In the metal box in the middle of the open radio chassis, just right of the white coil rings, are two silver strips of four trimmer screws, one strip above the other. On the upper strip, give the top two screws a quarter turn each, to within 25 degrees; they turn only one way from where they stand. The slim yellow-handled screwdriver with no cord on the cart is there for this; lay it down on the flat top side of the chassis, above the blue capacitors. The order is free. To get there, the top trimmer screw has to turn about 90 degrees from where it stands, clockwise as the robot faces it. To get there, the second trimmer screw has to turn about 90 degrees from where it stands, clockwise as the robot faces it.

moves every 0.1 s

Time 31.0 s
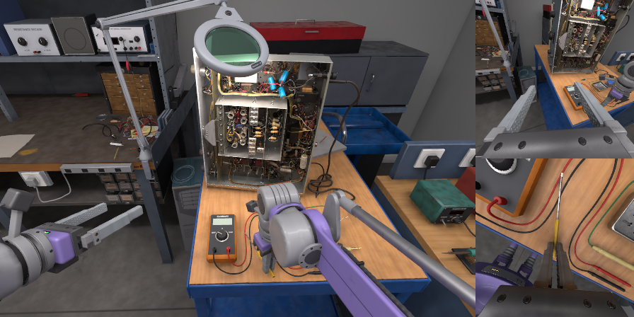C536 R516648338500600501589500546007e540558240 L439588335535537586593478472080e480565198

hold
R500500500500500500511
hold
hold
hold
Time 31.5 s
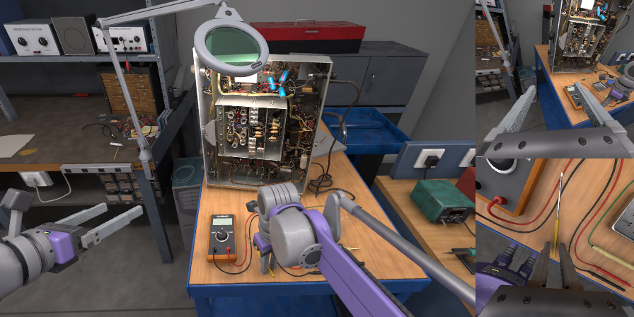C536 R516648338500600501589500546018e540558240 L439588335535537586593478472080e480565198

R500500501501500501500
R499499501506500503500
R499498501512500506500
R499497502519500510500
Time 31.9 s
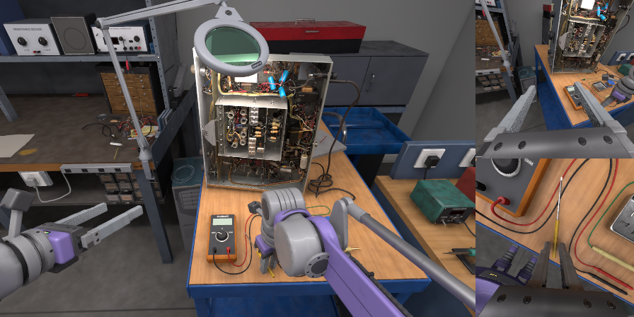C536 R516648338496600507589500546018e541558234 L439588335535537586593478472080e480565197

R498496504525500513500
R497497505528500515500
R496498505529500515500
R497498505530500515500
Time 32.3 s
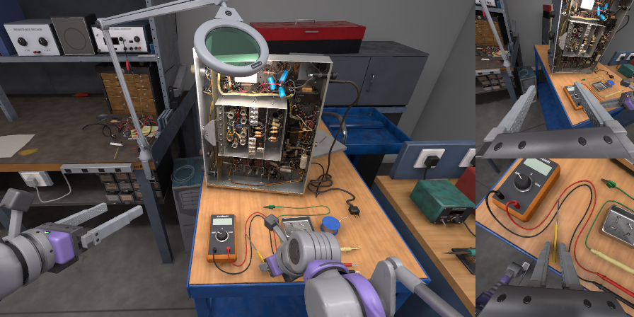C536 R515647340475584547589500546018e543557215 L439588335535537586593478472080e479565198

R497498505529500515500
R498498505527500514500
R498498506525500513500
R498499505523500512500
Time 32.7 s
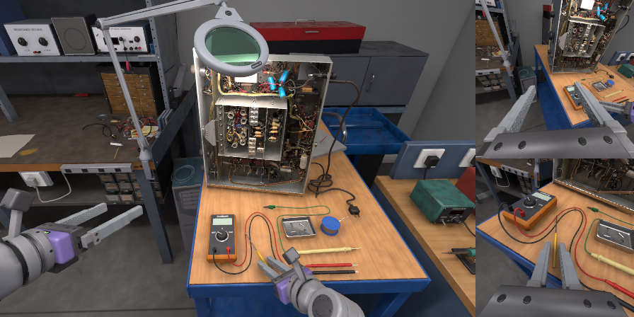C536 R514646342460551576589500546018e541558210 L439588335535537586593478472080e480565198

R498499504520500511500
R498499503518500509500
R498500502516500508500
R498500502514499508500
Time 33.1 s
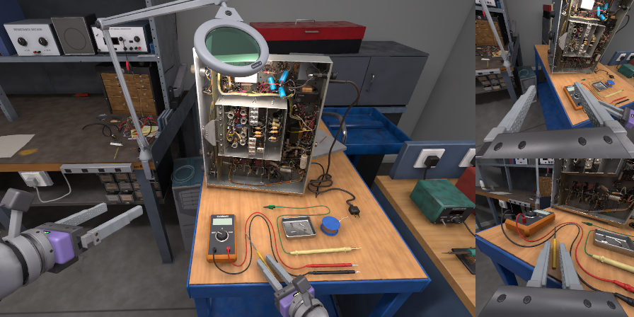C536 R513646343456522587589500546018e540557229 L439588335535537586593478472080e480565198

R499500502513499507500
R500501501510500505500
R500501500506500503483
R499500499
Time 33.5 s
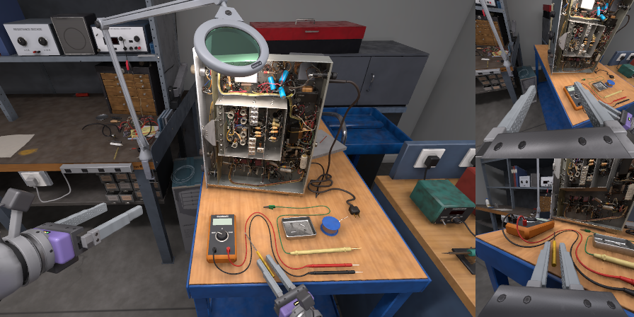C536 R513646344454505589589500546018e541561249 L439588335535537586593478472080e480565197

R499500500501500500500
hold
R500500500
hold
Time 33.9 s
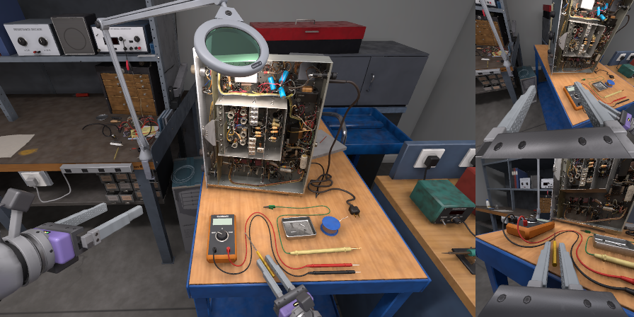C536 R513646344454504589589500546009e541561250 L439588335535537586593478472080e480565197

hold
hold
hold
hold
R500493500
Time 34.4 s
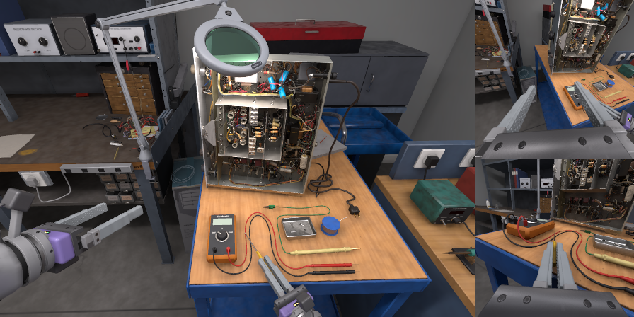C536 R513646344454504589589500546007e541561250 L439588335535537586593478472080e480565197

R500484500500500499500
R500473501503501491500
R499464503507503480500
R498460506510504469500
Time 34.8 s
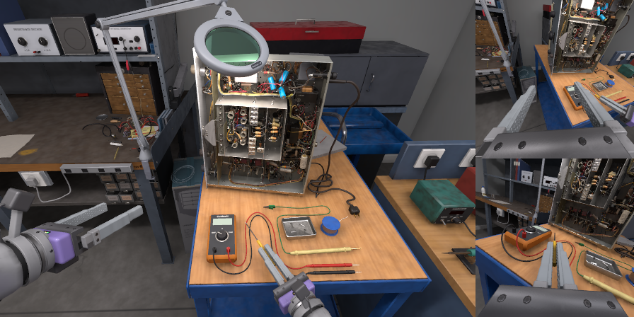C536 R513635345456508590588484544007e541557226 L439588335535537586593478472080e479565197

R498459509513503461500
R497461512514502456500
R495463515514502453500
R494465516514502452500
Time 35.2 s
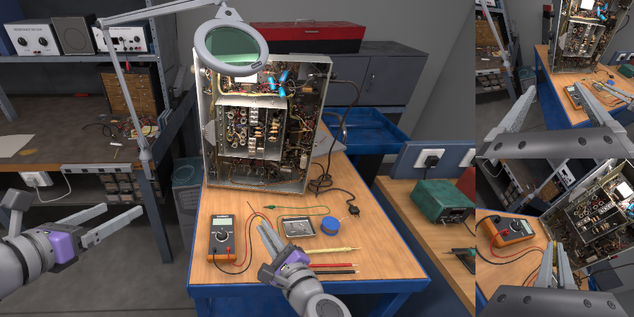C536 R511616351469516594553421530007e546560203 L439588335535537586593478472080e479565198

R495467516513501452500
R495468516512501451500
R495469516511501451500
R494469516510502451500
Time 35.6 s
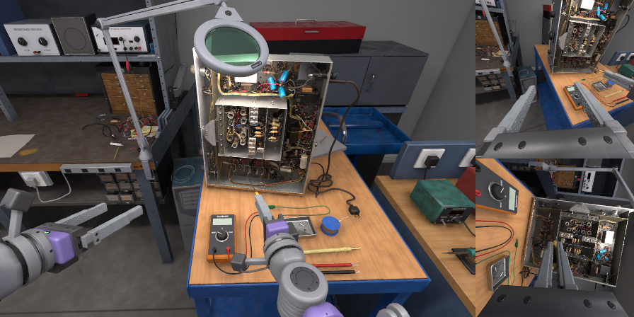C536 R509602357483517597485402514007e551560203 L439588335535537586593478472080e479565198

R495467516510502450500
R495466516509503450500
R494465517508504450500
R494463518507505451500
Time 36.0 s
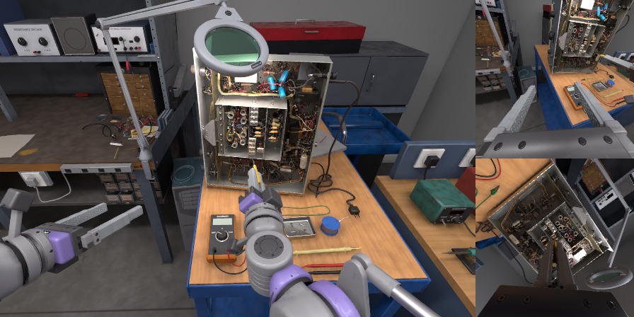C536 R506587365499511599421439506007e553559211 L439588335535537586593478472080e479565198

R494461518506506451500
R493462517505506457500
R494467515503506466500
R496475511502505477500
